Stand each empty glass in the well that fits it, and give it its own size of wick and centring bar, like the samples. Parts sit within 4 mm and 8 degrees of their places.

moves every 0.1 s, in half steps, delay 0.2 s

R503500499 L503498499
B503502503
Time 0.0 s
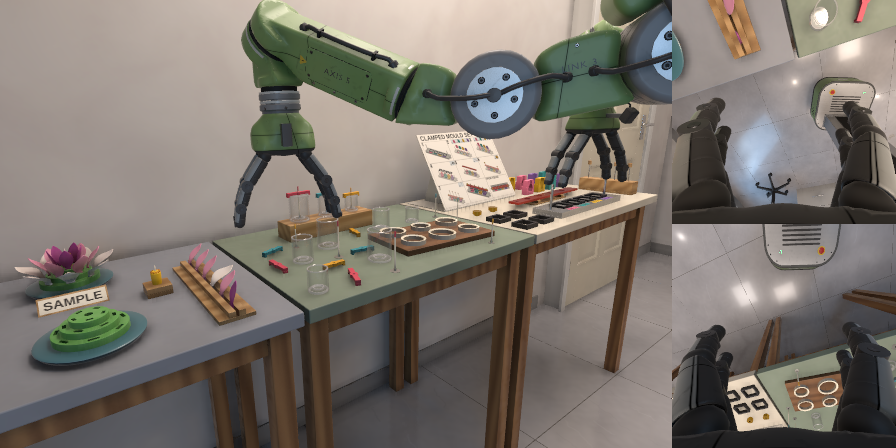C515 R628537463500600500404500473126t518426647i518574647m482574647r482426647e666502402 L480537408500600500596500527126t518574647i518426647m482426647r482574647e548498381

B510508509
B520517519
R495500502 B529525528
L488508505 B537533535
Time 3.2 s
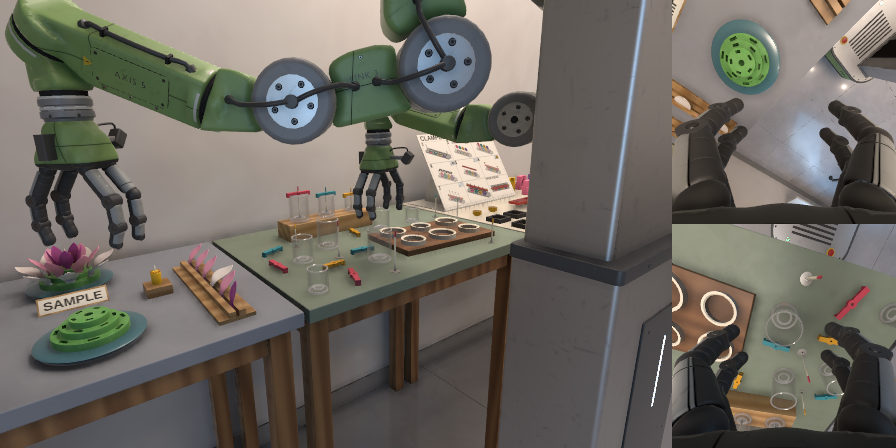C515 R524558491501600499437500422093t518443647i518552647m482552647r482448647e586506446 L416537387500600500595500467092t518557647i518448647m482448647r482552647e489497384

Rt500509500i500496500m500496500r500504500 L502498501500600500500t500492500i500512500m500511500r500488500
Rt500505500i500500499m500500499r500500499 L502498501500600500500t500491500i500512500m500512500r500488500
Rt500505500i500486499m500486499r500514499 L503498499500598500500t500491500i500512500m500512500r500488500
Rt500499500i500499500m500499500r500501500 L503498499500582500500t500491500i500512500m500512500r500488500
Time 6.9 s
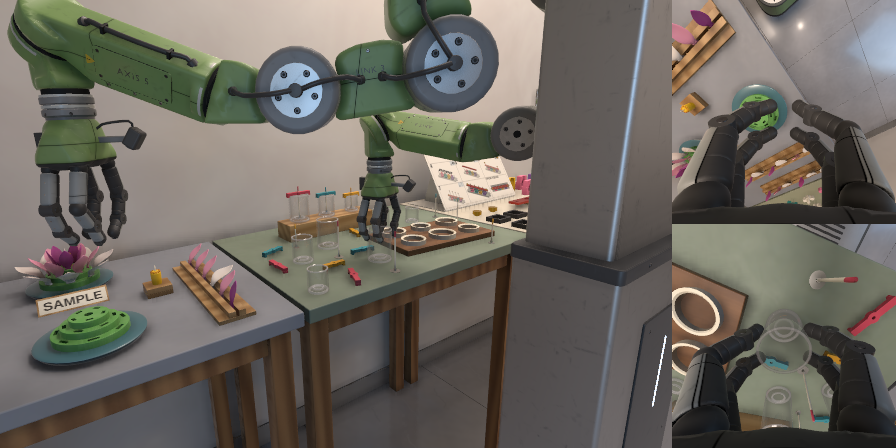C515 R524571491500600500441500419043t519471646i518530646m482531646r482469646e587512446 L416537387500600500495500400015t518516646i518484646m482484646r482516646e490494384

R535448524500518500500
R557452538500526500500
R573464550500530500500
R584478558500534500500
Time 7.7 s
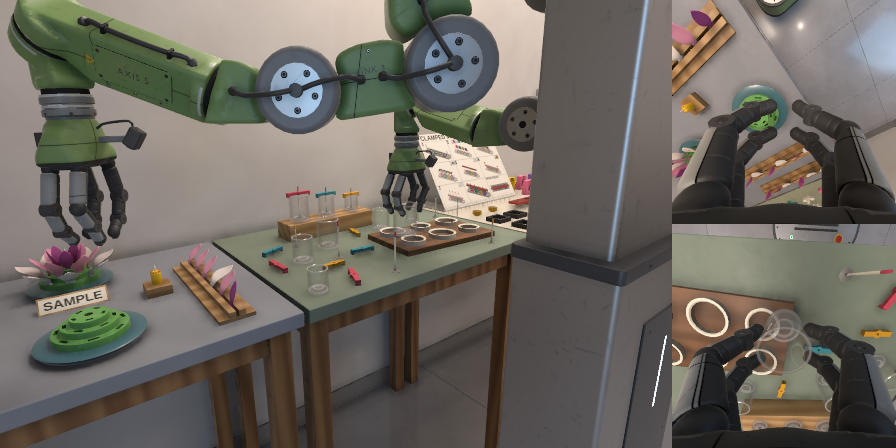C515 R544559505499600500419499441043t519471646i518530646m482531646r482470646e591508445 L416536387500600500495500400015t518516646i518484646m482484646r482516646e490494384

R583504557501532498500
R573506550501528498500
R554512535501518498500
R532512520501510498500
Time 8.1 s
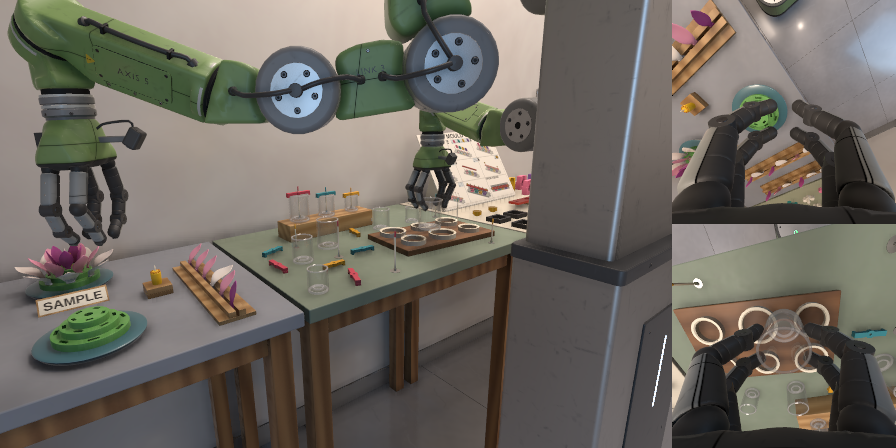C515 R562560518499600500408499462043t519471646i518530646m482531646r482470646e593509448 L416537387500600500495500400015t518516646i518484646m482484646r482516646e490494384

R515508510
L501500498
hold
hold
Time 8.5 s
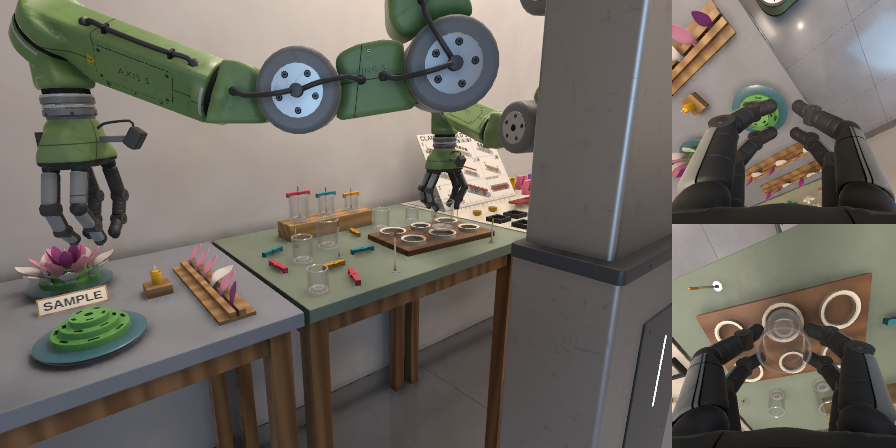C515 R570562523500600500404500471043t519471646i518530646m482531646r482470646e593510450 L416536387500600500495500400015t518516646i518484646m482484646r482516646e490494384

R501498498
hold
hold
R504508497500502500500
R504518497
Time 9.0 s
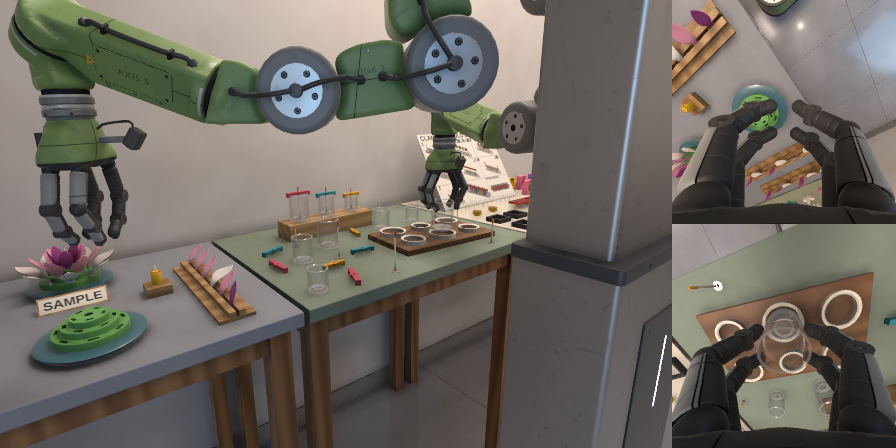C515 R570562523500600500404500471043t519471646i518530646m482531646r482470646e593510450 L416537387500600500495500400015t518516646i518484646m482484646r482516646e490494384

R504524497
R503520499
R503512499502500501500
hold
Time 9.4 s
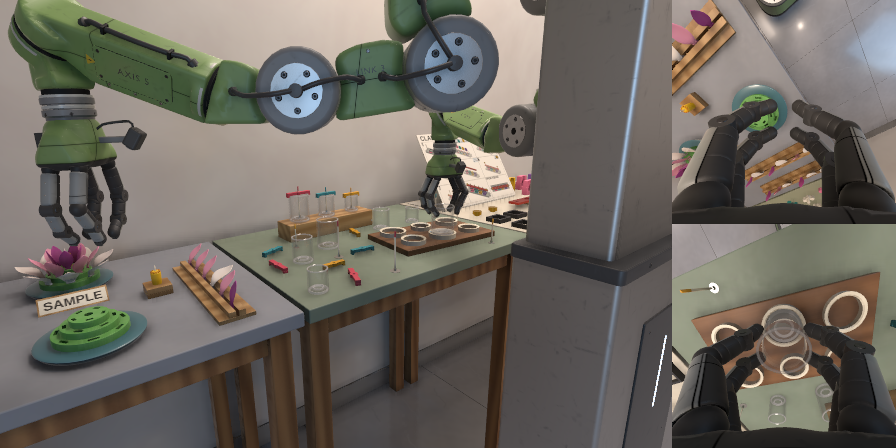C515 R570566523501600500404500471043t519471646i518530646m482531646r482470646e593511450 L416537387500600500495500400015t518516646i518484646m482484646r482516646e490494384

hold
hold
R503500499t500506498i500492498m500491498r500509498
R503502499t500499500i500499500m500499500r500501500
Ri500501500m500501500r500499500
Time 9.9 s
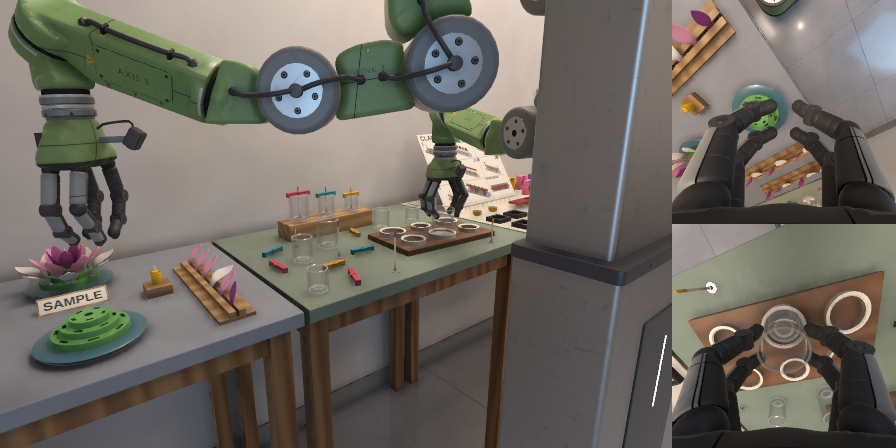C515 R570567523500600501404500471043t519471646i518530646m482531646r482470646e593512449 L416537387500600500495500400015t518516646i518484646m482484646r482516646e490494384

R501500498t500499500i500501500m500502500r500499500
Rt500499500i500502500m500502500r500498500
Rt500498500i500503500m500503500r500498500
R501498498t500491500i500509500m500508500r500491500
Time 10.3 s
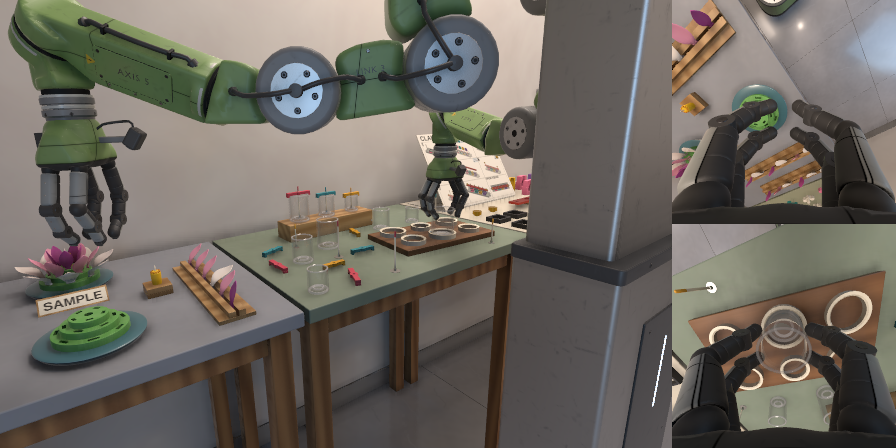C515 R570567523500600501404500471047t519468647i518531646m482533646r482467646e593512449 L416537387500600500495500400015t518516646i518484646m482484646r482516646e490494384

R503492499t500489500i500510500m500509500r500490500
R503474499i500508500r500493500
R498458499m500504500
R476456498499494502500
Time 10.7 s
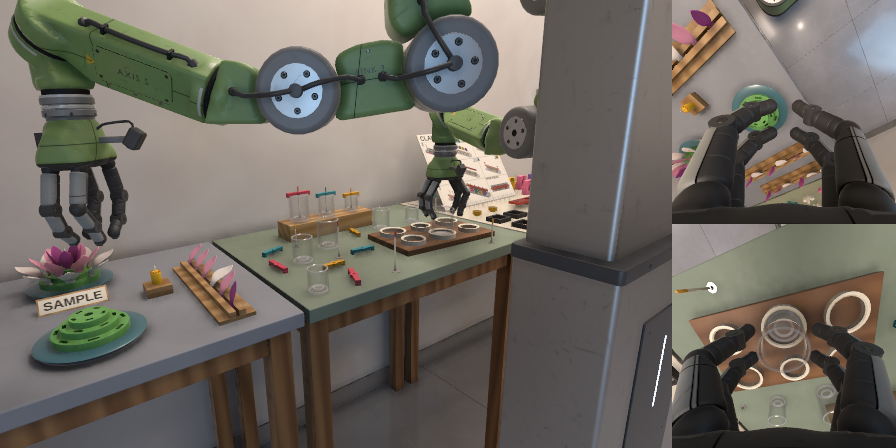C515 R570566523500600501404500471065t519459647i518540646m482540646r482459647e593512449 L416537387500600500495500400015t518516646i518484646m482484646r482516646e490494384

R449464497499488502500
R420476497500482500500
R400486495500478500500e467486530
R391494494500476500500e461488533
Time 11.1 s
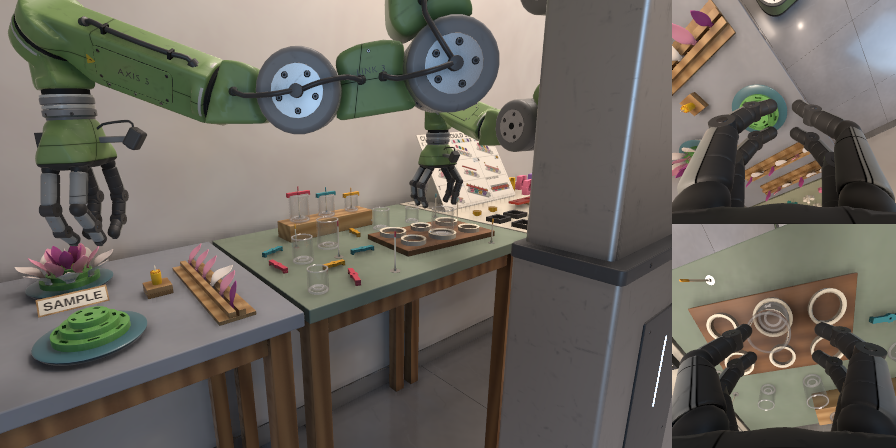C515 R563558523500600501406500466069t519457646i518542646m482543646r482458646e592509451 L416537387500600500495500400015t518516646i518484646m482484646r482516646e490494384

R388496495499474502500e456490535
R389500493499474502500e448492535
R389500493499474502500
R389500493501474503500
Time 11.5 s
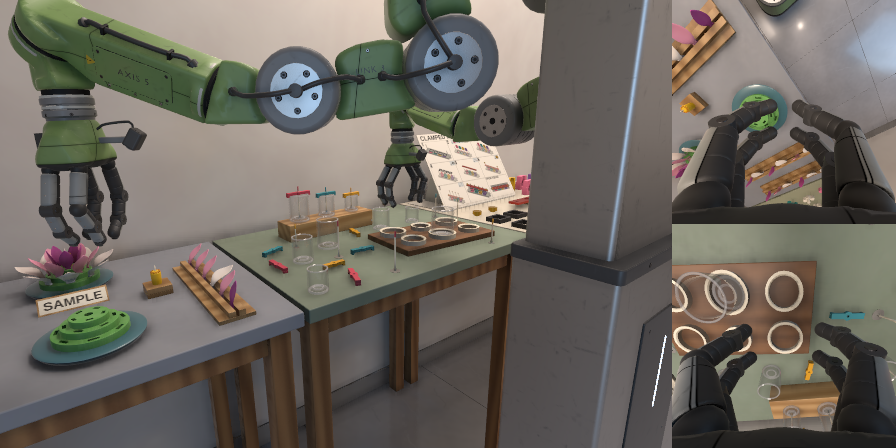C515 R540557522501600500414500450070t519457647i518542646m482543646r482458646e584507458 L416537387500600500495500400015t518516646i518484646m482484646r482516646e490494384

R388500495501474503500
R388502495501476503500
R390504496501476503500
R397508496501476503500
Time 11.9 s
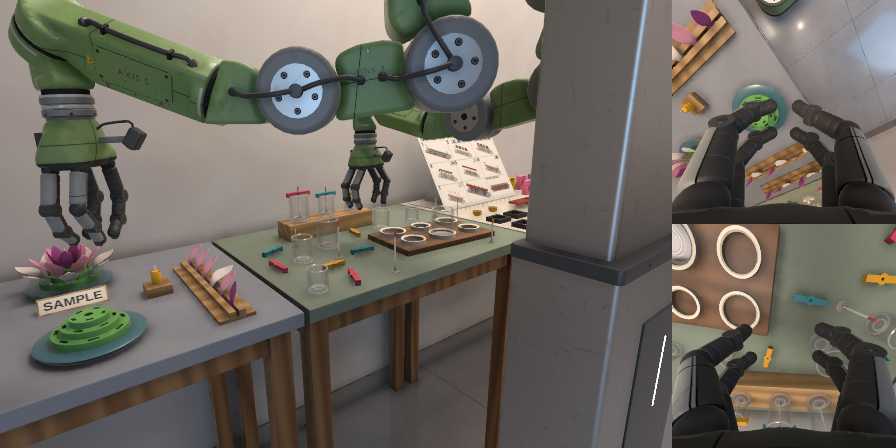C515 R516558521501600500425500434070t519457646i518542646m482543646r482458646e571504466 L416537387500600500495500400015t518516646i518484646m482484646r482516646e490494384

R407512494501478503500
R436520496501484503500
R464522498501490503500
R488516500
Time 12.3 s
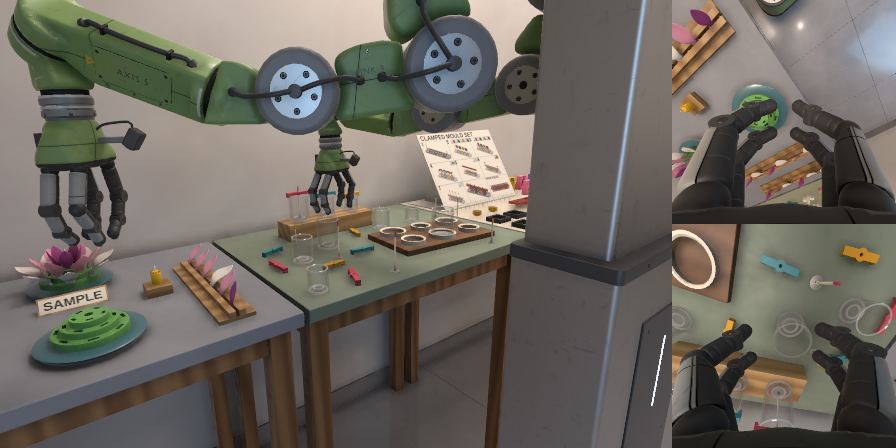C515 R494560520501600500436501423070t519457646i518542646m482543646r482458646e556500472 L416537387500600500495500400015t518516646i518484646m482484646r482516646e491494384

hold
hold
hold
hold
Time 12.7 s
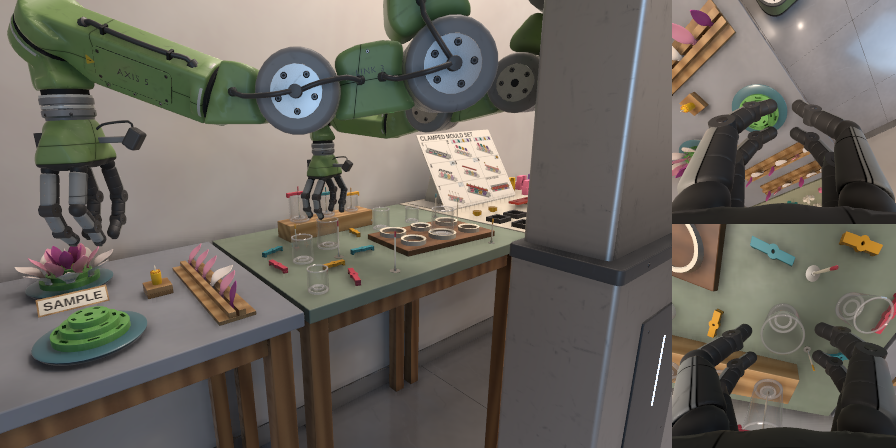C515 R491563520500600500438500421070t519457647i518542646m482543646r482458646e552500473 L416537387500600500495500400015t518516646i518484646m482484646r482516646e491494383

R504518500t500503500i500497500m500497500r500503500
R506538501t500505500i500495500m500495500r500505500
R506540501t500505500i500495500m500495500r500505500
R504530500t500505500i500495500m500495500r500505500
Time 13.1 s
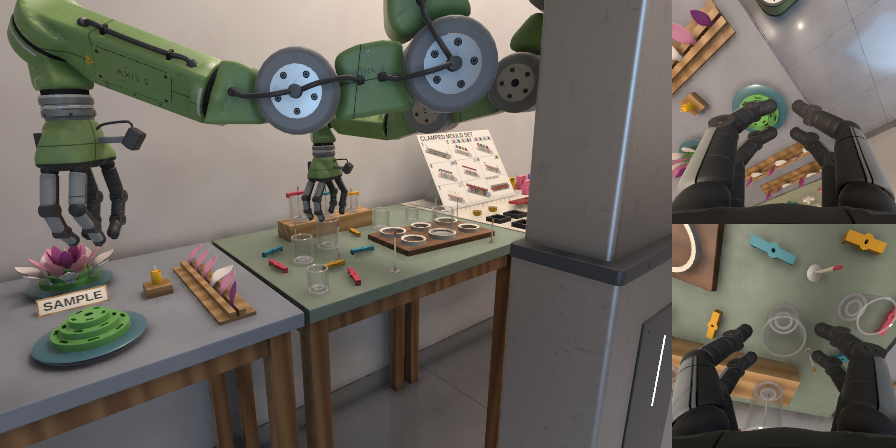C515 R492566520500600500438500421067t519459647i518541646m482542646r482459646e553500473 L416537387500600500495500400015t518516646i518484646m482484646r482516646e491494384

R503516499t500505500i500495500m500495500r500505500
Rt500505500i500495500m500495500r500505500
Rt500505500i500495500m500495500r500505500
Rt500505500i500495500m500495500r500505500
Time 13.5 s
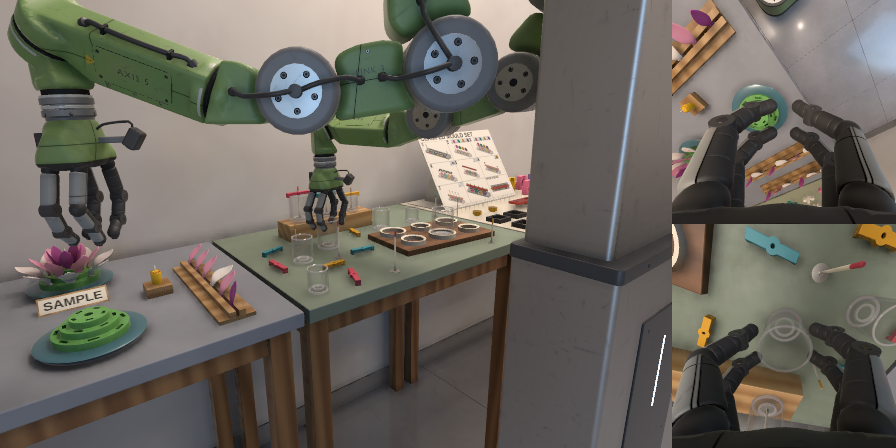C515 R492571521500600500438500421054t519465647i518535646m482535647r482465647e553503473 L416537387500600500495500400015t518516646i518484646m482484646r482516646e491494383

Rt500505500i500495500m500495500r500505500
Rt499500500i500501500m500495500r500505500
Rt500503499i500495499m500495499r500504499
Rt500508498i500488497m500489497r500510497
Rt500513497i500482496m500483496r500517496
Ri500483496m500483496r500517496
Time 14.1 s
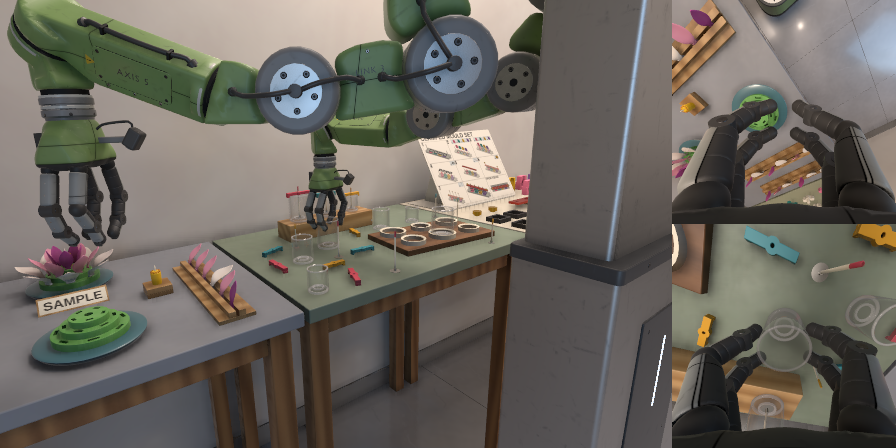C515 R492571521500600500438500421046t519469647i518532646m482531647r482470647e553503473 L416537387500600500495500400015t518516646i518484646m482484646r482516646e491494384

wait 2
R515482502499502502500
R533464507499506502500
R561460513500512500500
R585464520500518500500
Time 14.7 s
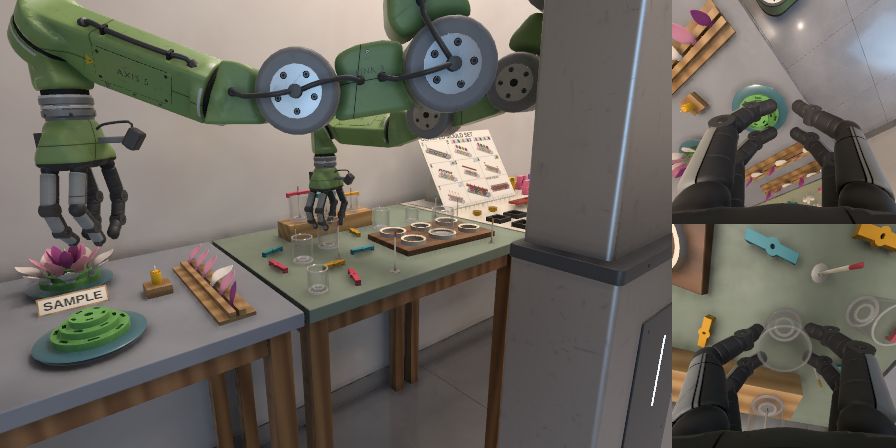C515 R492571520500600500438500421043t519471646i518530646m482530646r482471646e553503473 L416537387500600500495500400015t518516646i518484646m482484646r482516646e491494383

R599470523500522500500
R604476523500522500500
R604482523499520497500
R601484524499520497500
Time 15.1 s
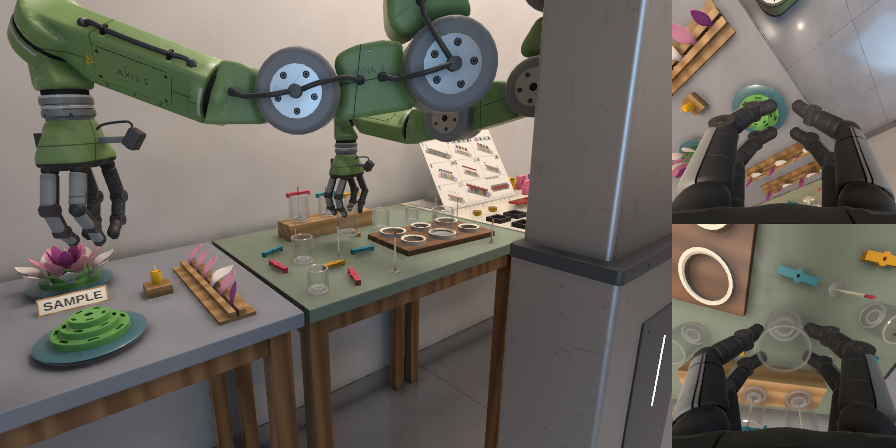C515 R505563524499600500431499428043t519471646i518530646m482530646r482471646e564505470 L416537387500600500495500400015t518516646i518484646m482484646r482516646e491494383

R593490522499520497500e543494492 Le500502500
R583498519499518497500
R558510514498512499500
R533518507500508500500
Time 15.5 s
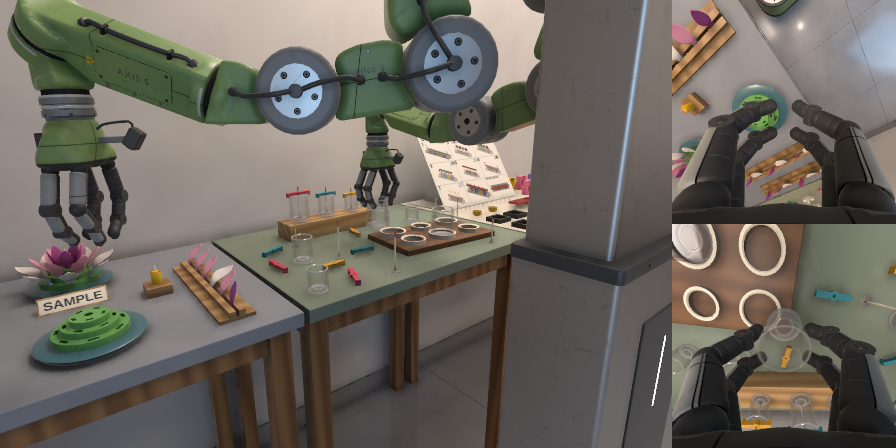C515 R529559529499600500420499441043t519471646i518530646m482530646r482471646e575506467 L416537387500600500495500400015t518516646i518484646m482484646r482516646e490494384

R514512503
hold
hold
hold
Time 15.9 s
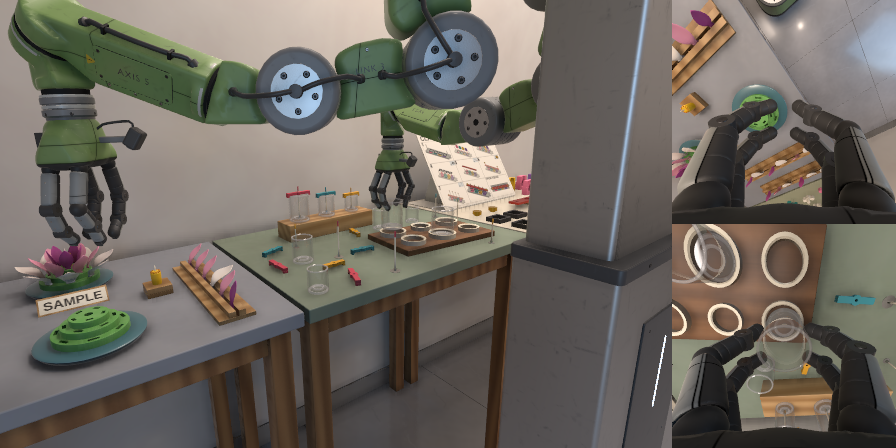C515 R537562531499600500416499446043t519471646i518530646m482530646r482471646e579507466 L416537387500600500495500400015t518516646i518484646m482484646r482516646e490495384

R505508498501500498500
R505518498499498497500
R505522498
R503518499500500500500
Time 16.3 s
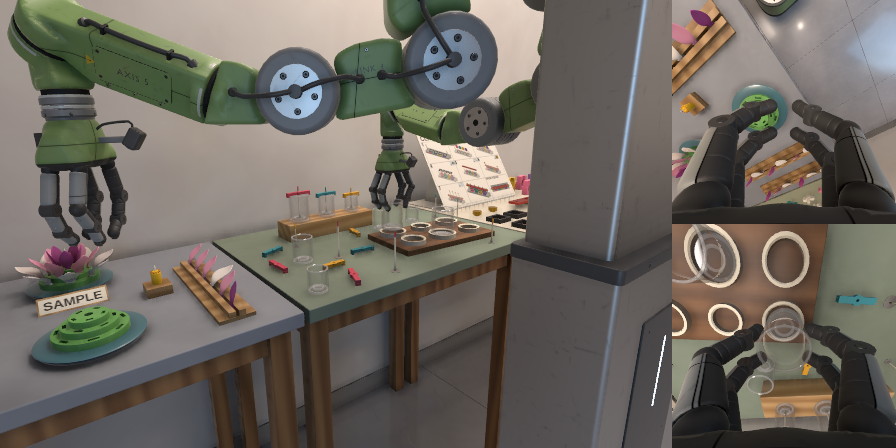C515 R537563531500600500416500446043t519471646i518530646m482530646r482471646e579508466 L416537387500600500495500400015t518516646i518484646m482484646r482516646e490494384

R503510499
hold
hold
R503500499t500508498i500488497m500488497r500512497
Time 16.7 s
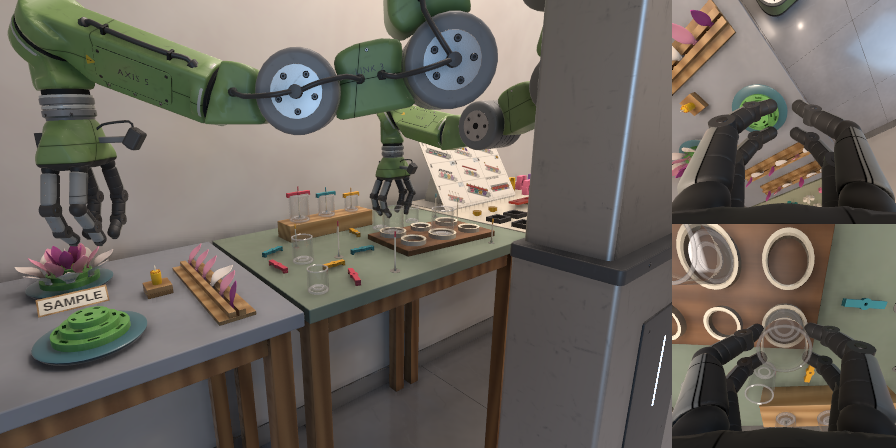C515 R538567531501600500416501446043t519471646i518530646m482530646r482471646e579509466 L416537387500600500495500400015t518516646i518484646m482484646r482516646e490495384

R503502499t500503499i500496499m500496499r500504499
Rt500499500i500501500m500501500r500499500
Rt500499500i500501500m500501500r500499500
Rt500498500i500501500m500501500r500498500
Rt500498500i500502500m500502500r500498500
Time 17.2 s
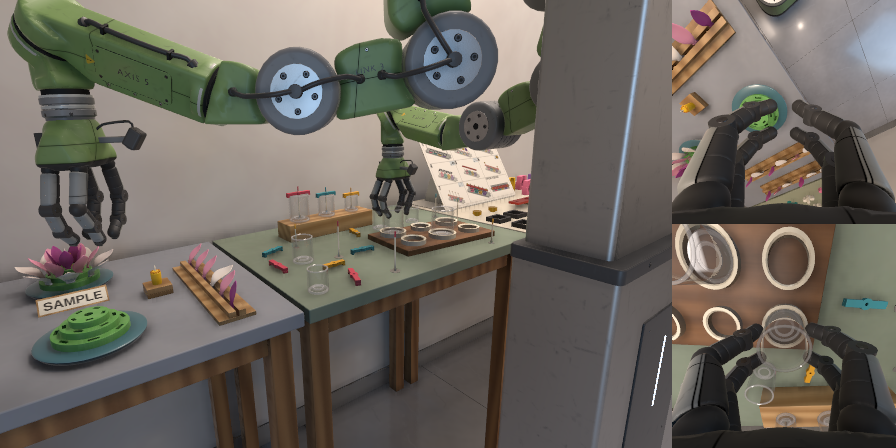C515 R538567531501600500416500446047t519469646i518532646m482532646r482469646e579509466 L416537387500600500495500400015t518516646i518484646m482484646r482516646e490494384

R501498498t500494500i500506500m500506500r500494500
R501494498t500494500i500508500m500508500r500493500
R503476499i500504500m500505500r500495500
R499458497m500502500
R484454487500496500500
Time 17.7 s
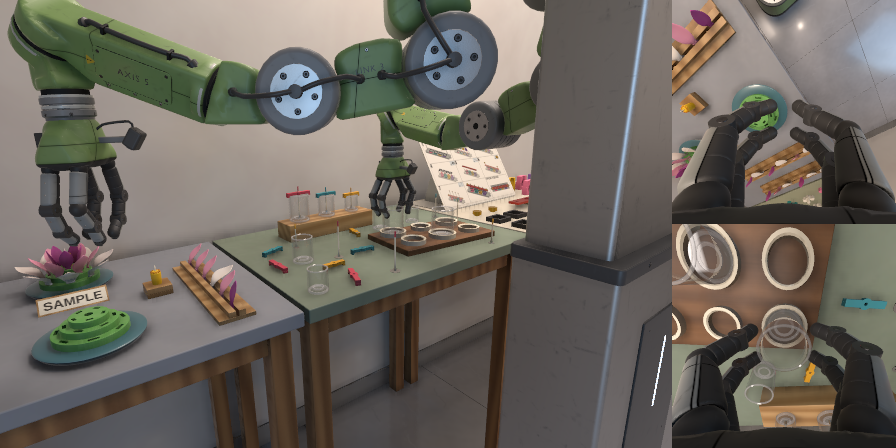C515 R538566531501600500416501446059t519463646i518538646m482538646r482463646e579509466 L416537387500600500495500400015t518516646i518484646m482484646r482516646e490495384

R464464473500490500500
R438476459500484500500
R419484448500478500500
R411490442500476500500
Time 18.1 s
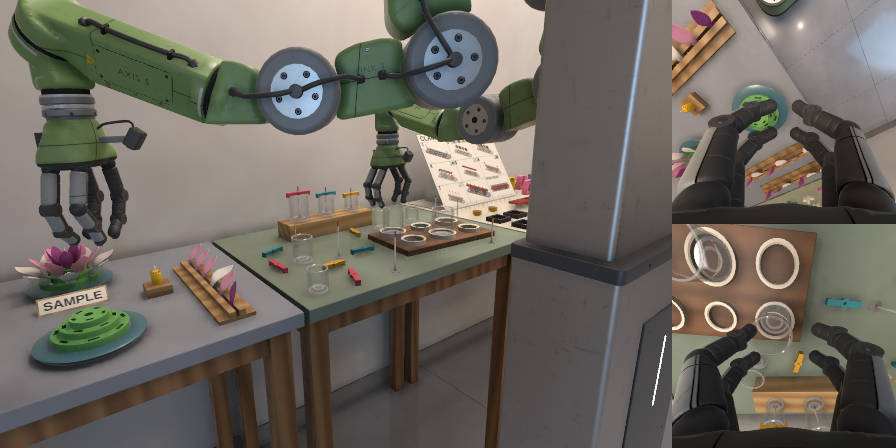C515 R532558527501600500419501442060t519462646i518539646m482539646r482462646e577506466 L416537387500600500495500400015t518516646i518484646m482484646r482516646e490495384

R410494439499476502500
R412498440499476502500
R411500442499476502500
R411500442499476502500
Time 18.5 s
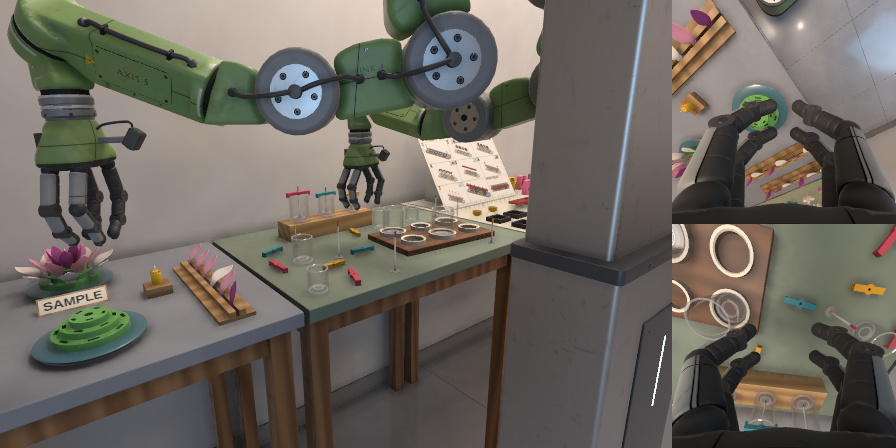C515 R515557517501600500428501430060t519462646i518539646m482539646r482462646e570505464 L416537387500600500495500400015t518516646i518484646m482484646r482516646e490495384

R411502442499476502500
R411506442501476503500
R413512443501478503500
R423522448499478502500
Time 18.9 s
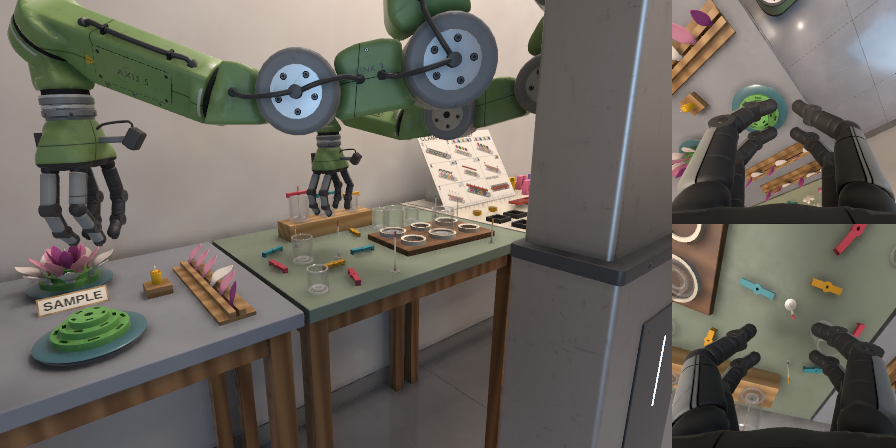C515 R493557503501600500444501417060t519462646i518539646m482539646r482462646e559503463 L416537387500600500495500400015t518516646i518484646m482484646r482516646e490495384

R438532459499482502500
R462536474498486503500
R484534487500492504500
R499522497
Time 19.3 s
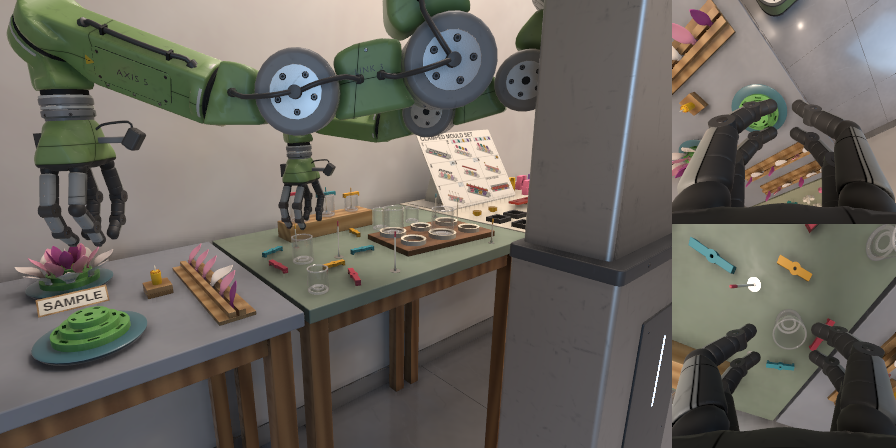C515 R477563493502600500456501410060t519462646i518539646m482539646r482462646e548501461 L416537387500600500495500400015t518516646i518484646m482484646r482516646e491495384

hold
hold
R504498500500500500500
hold
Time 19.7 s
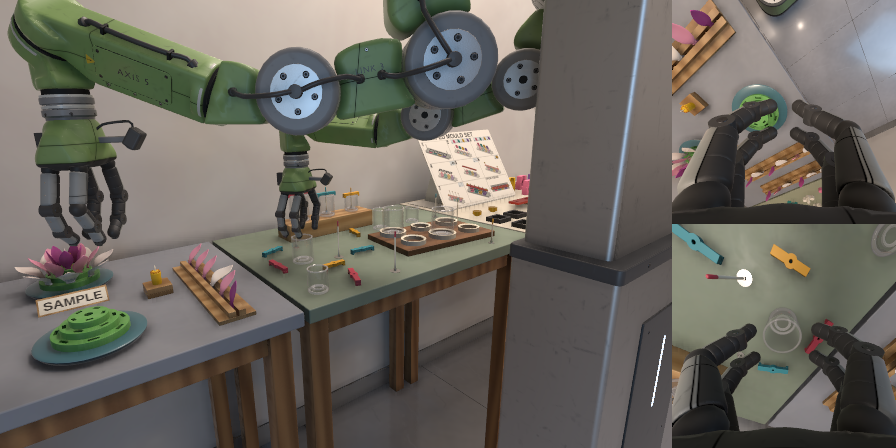C515 R476567492500600500459500409060t519462646i518539646m482539646r482462646e547503461 L416537387500600500495500400015t518516646i518484646m482484646r482516646e491494384

hold
R503516502t500503500i500497500m500497500r500503500
R505534503t500505500i500495500m500495500r500505500
R505538503
R504530500t500505500i500495500m500495500r500505500
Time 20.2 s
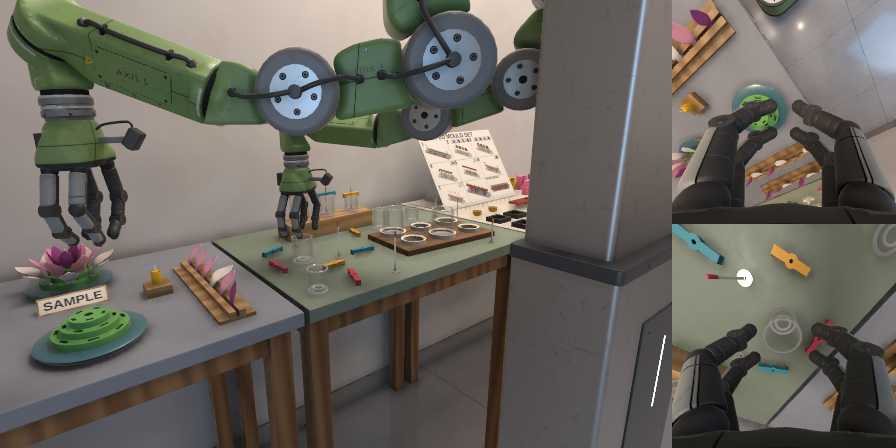C515 R476567493500600500459500409060t519462646i518539646m482539646r482462646e547503461 L416537387500600500495500400015t518516646i518484646m482484646r482516646e491494384

R503516499t500505500i500495500m500495500r500505500
Rt500505500i500495500m500495500r500505500
Rt500505500i500495500m500495500r500505500
Rt500505500i500496500m500495500r500505500
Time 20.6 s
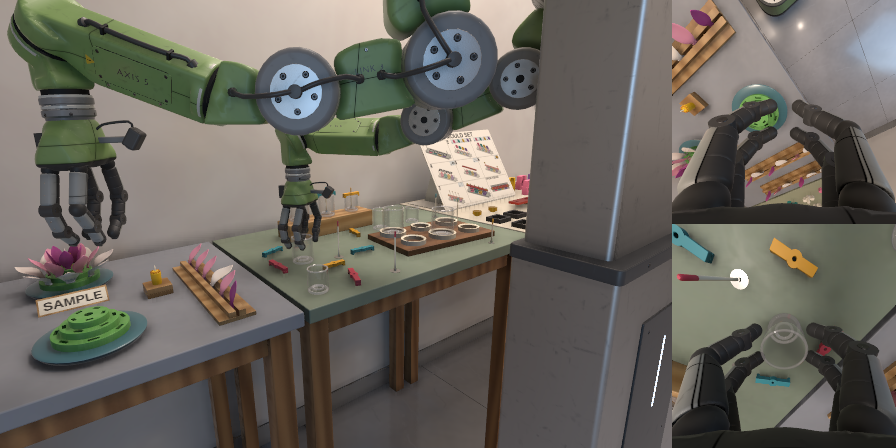C515 R477575493501600500459500409047t519469647i518532646m482532646r482469646e547505461 L416537387500600500495500400015t518516646i518484646m482484646r482516646e491494384

Rt500505500i500496500m500495500r500505500
Rt499500500i500496500m500499500r500505500
Rt499502499i500498499m500497499r500502499
Rt500507498i500491498m500490498r500508498
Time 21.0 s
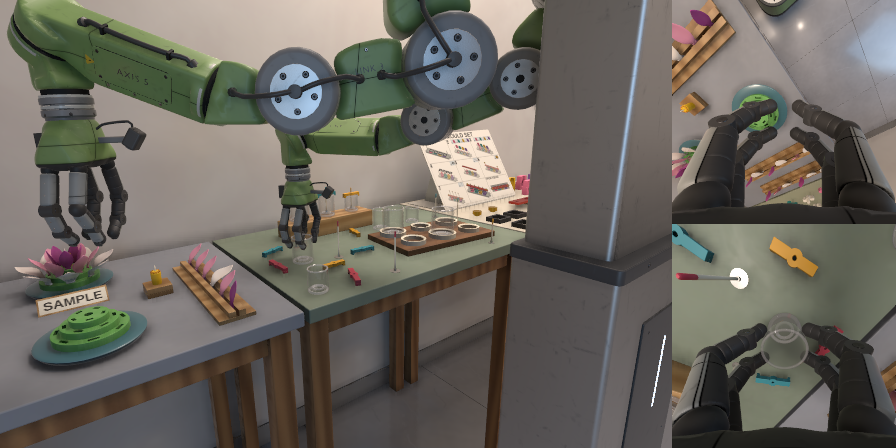C515 R477574493500600500459500409037t519475647i518528646m482528647r482474647e547505461 L416537387500600500495500400015t518516646i518484646m482484646r482516646e491494384

Rt500512497i500485496m500484496r500514496
Rt500512496i500483495m500483495r500516495
Rr500516495
hold
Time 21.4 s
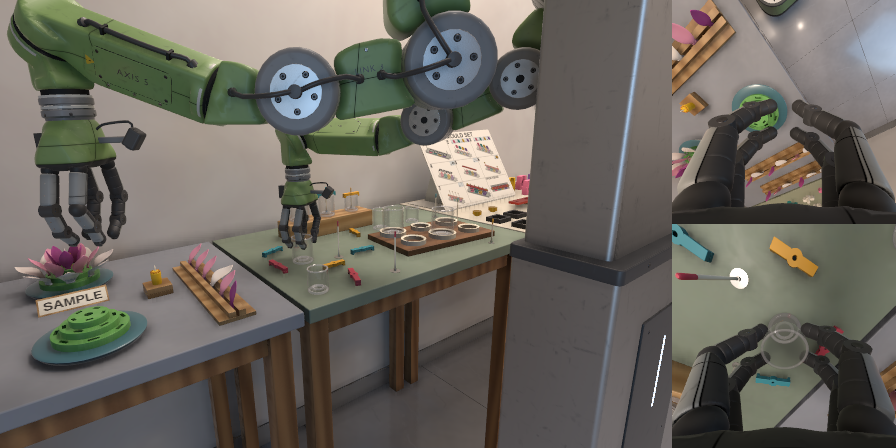C515 R477575493500600500459500409035t519476646i518526646m482526646r482475646e547505461 L416537387500600500495500400015t518516646i518484646m482484646r482516646e491494384

R504494500
R504470500499502502500
R506442501500506500500
R517418503500512500500
R528404507500516500500
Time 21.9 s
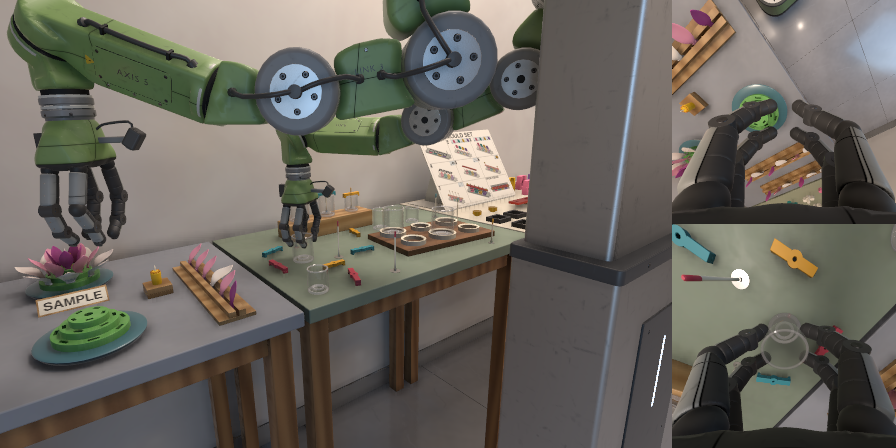C515 R477572493500600500458500409034t519476646i518526646m482526646r482476646e547505461 L416537387500600500495500400015t518516646i518484646m482484646r482516646e491494384

R543410510500516500500
R555426512498516499500
R573448517499516497500
R586462522499516497500
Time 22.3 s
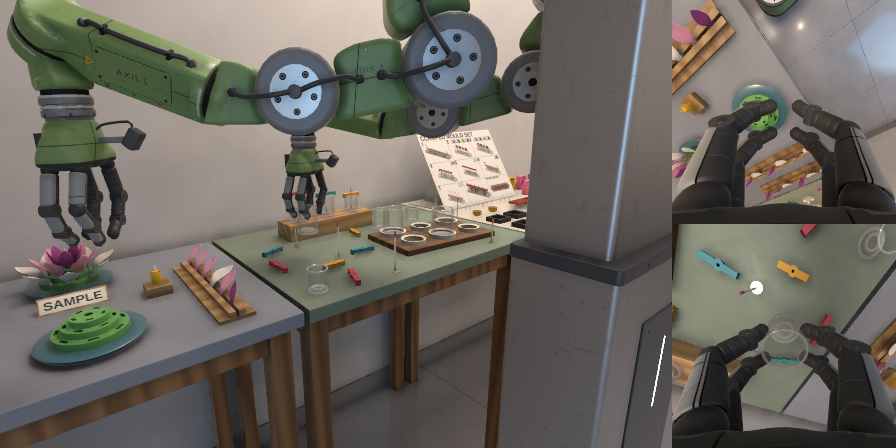C515 R480556494499600500450500413034t519476646i518526646m482526646r482476646e551501460 L416537387500600500495500400015t518516646i518484646m482484646r482516646e491494384

R600480526499518497500
R606496527498518499500
R610508529498518499500
R612514530499518497500
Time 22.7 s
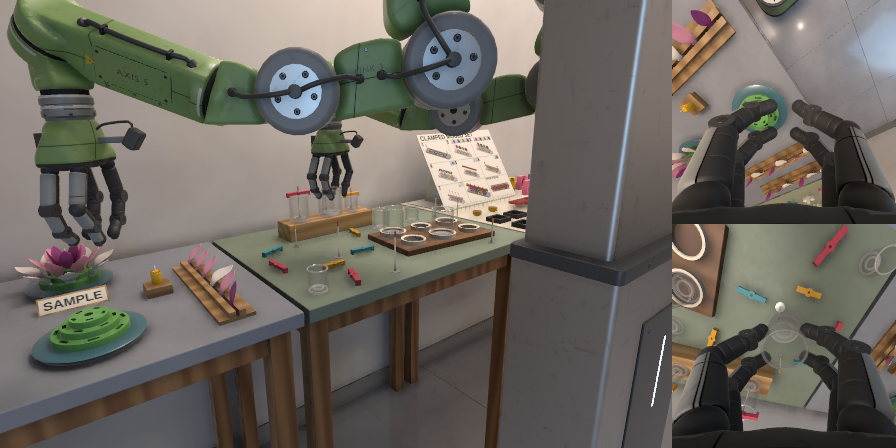C515 R499546499499600500439500421034t519476646i518526646m482526646r482476646e563501459 L416537387500600500495500400015t518516646i518484646m482484646r482516646e490494384

R612520528499520497500
R612524528501520498500
R610530529501520498500
R606538527499518497500
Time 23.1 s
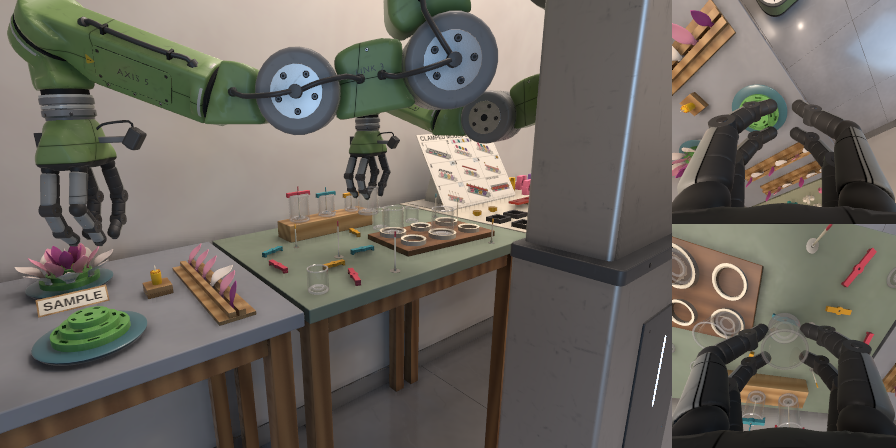C515 R521549505499600500429499430034t519476646i518526646m482526646r482476646e578505455 L416537387500600500495500400015t518516646i518484646m482484646r482516646e490494384

R590550523499518497500
R572556519501516498500
R543552510501510498500
R521542503501506498500
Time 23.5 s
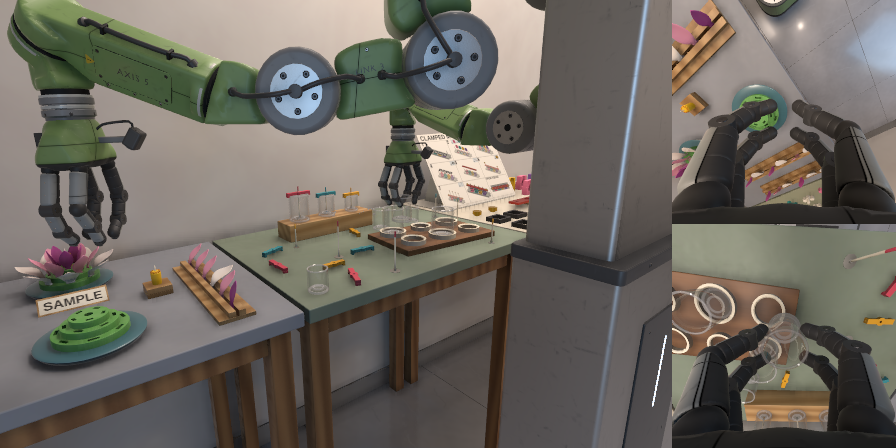C515 R542556510499600499420499440034t519476646i518526646m482526646r482476646e588510450 L416537387500600500495500400015t518516646i518484646m482484646r482516646e490494384

R507524499
hold
R503498499500500500500
R503498499
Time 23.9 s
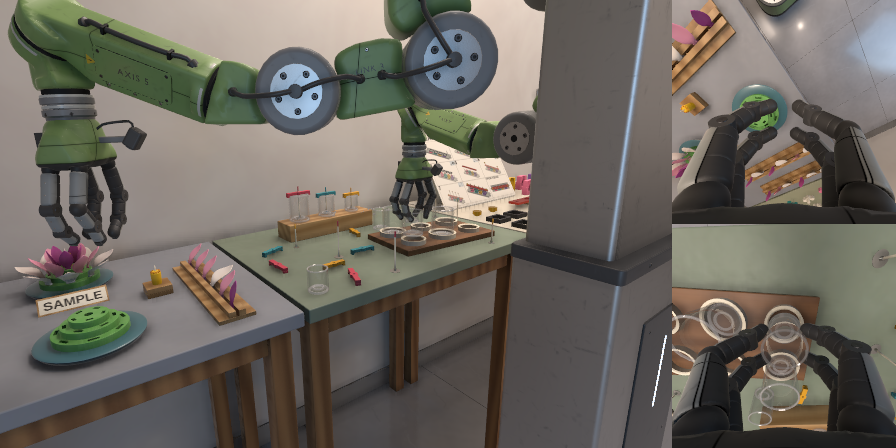C515 R548566511500600500417500444034t519476646i518526646m482526646r482476646e590515448 L416537387500600500495500400015t518516646i518484646m482484646r482516646e490495384

hold
hold
R503508499
R505518498502500501500
R505522498
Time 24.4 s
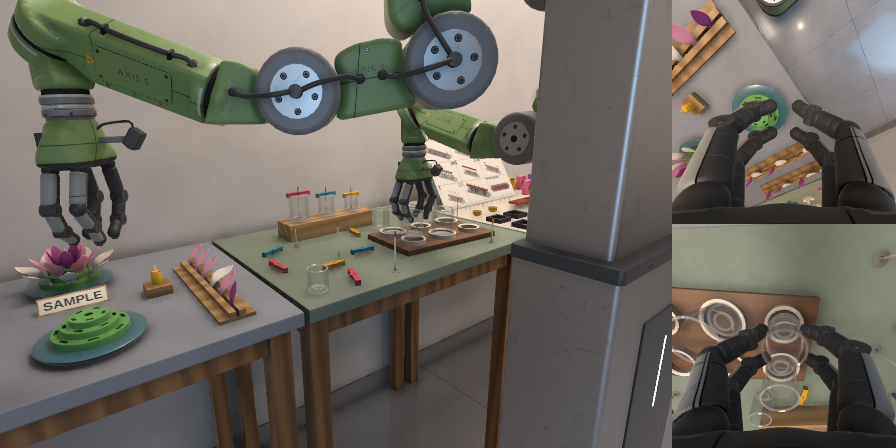C515 R548566511500600500417500444034t519476646i518526646m482526646r482476646e590515448 L416537387500600500495500400015t518516646i518484646m482484646r482516646e490495384

R504518497
R501510498
hold
hold
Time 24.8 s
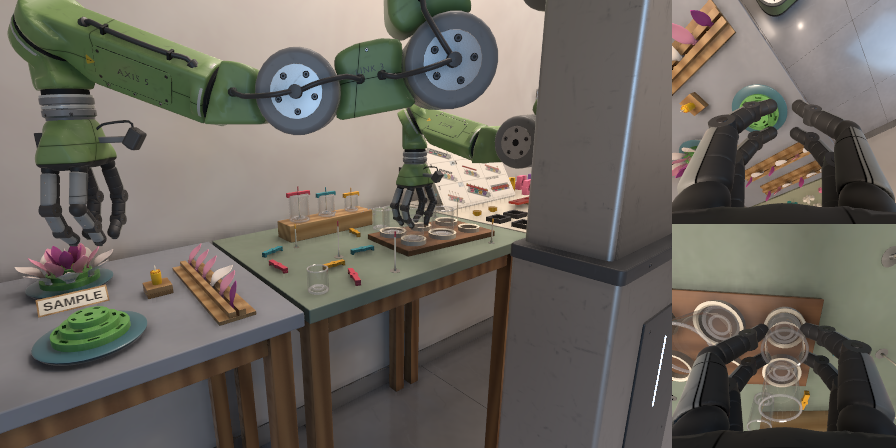C515 R549570511500600500417500444034t519476646i518526646m482526646r482476646e591516447 L416537387500600500495500400015t518516646i518484646m482484646r482516646e490495384

R503500499
Rt500508498i500488497m500487497r500511497
R503500499t500503499i500496499m500496499r500504499
R503500499t500499500i500501500m500501500r500499500
Rt500499500i500501500m500501500r500499500
Rt500498500i500501500m500502500r500499500
Rt500498500i500502500m500502500r500498500
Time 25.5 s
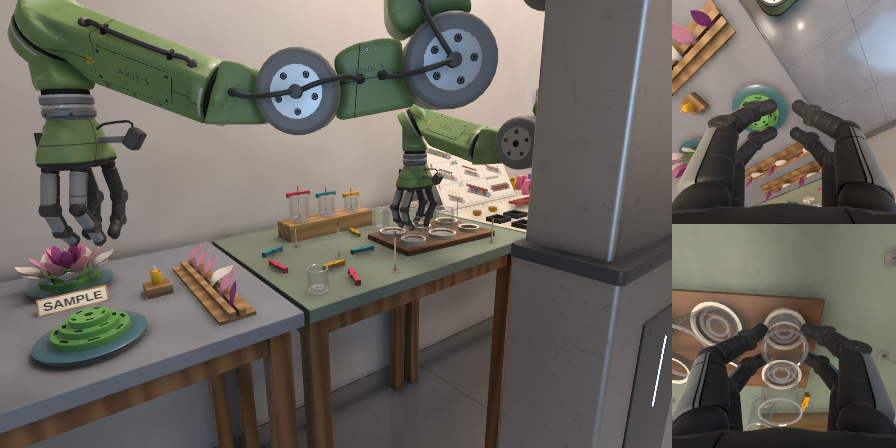C515 R549571511500600500417500444037t519474646i518527646m482527647r482474646e591517447 L416537387500600500495500400015t518516646i518484646m482484646r482516646e490495384

Rt500494500i500506500m500506500r500494500
Rt500494500i500507500r500492500
R503494499i500504500m500503500r500495500
R503476499m500501500
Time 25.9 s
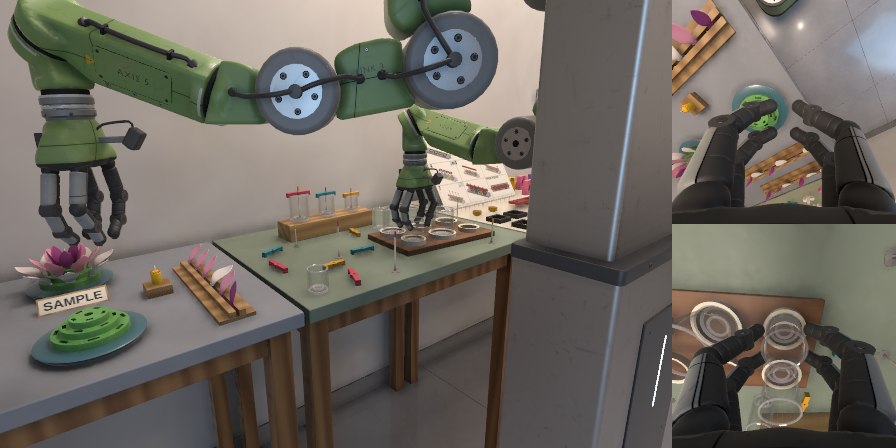C515 R549570511500600500417500444045t519470646i518531646m482531647r482470646e591517447 L416537387500600500495500400015t518516646i518484646m482484646r482516646e490495384

R499458497
R486458483500494500500
R469468465500488500500
R450482442500478500500
